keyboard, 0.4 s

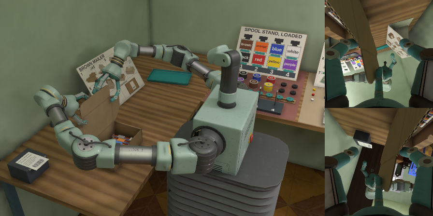R -288 770 1336, -42 68 -61, 74 -13 -66, 93, tips 0 -55 146, 47 27 147, -47 27 147. L -360 771 1196, 24 68 69, -97 13 21, 94, tips 0 55 147, 47 -27 147, -47 -27 147. Base. Camera 1817, -1 54 84, 100 1 0

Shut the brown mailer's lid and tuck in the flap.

R> d28 r1 s19 i8 q10 j11 L> d32 r1 s11 i4 e10 j12
